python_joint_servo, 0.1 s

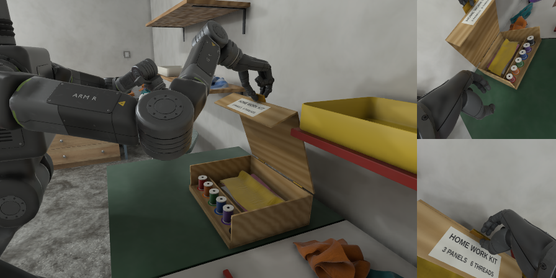R joints 78 28 -53 91 33 -81 45, 640 -136 370, 34 1 -94, 94 2 34, 13, tips 15 33 124, 24 61 125, 6 61 125, -10 40 66, -21 39 60. L joints 66 45 -60 121 57 -80 39, 441 114 233, 0 0 -100, -87 50 0, 34, tips 15 -22 125, 24 -71 126, 6 -72 126, -10 -41 66, -21 -39 60. Torso joints 328. Base. Camera 220 -794 492, 35 88 -32, 93 -37 -1
right.servo_j([1.353, 0.484, -0.924, 1.583, 0.579, -1.414, 0.790])
right.gripper.move(0.013)
right.move_thumb(0.015, 0.033, 0.124)
right.move_index(0.024, 0.061, 0.125)
right.move_middle(0.006, 0.061, 0.125)
right.move_ring(-0.010, 0.040, 0.066)
right.move_little(-0.021, 0.039, 0.060)
left.servo_j([1.149, 0.785, -1.043, 2.120, 0.998, -1.396, 0.674])
left.gripper.move(0.034)
left.move_thumb(0.015, -0.022, 0.125)
left.move_index(0.024, -0.071, 0.126)
left.move_middle(0.006, -0.072, 0.126)
left.move_ring(-0.010, -0.041, 0.066)
left.move_little(-0.021, -0.039, 0.060)
torso.move(0.328)
base.move(0.000, 0.000, 0.000)

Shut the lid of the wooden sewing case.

right.servo_j([1.309, 0.532, -0.929, 1.705, 0.541, -1.432, 0.844])
right.move_thumb(0.014, 0.033, 0.124)
right.move_index(0.023, 0.060, 0.124)
right.move_middle(0.006, 0.062, 0.125)
left.servo_j([1.149, 0.785, -1.043, 2.121, 0.998, -1.396, 0.675])
left.move_index(0.023, -0.072, 0.126)
left.move_ring(-0.010, -0.041, 0.065)
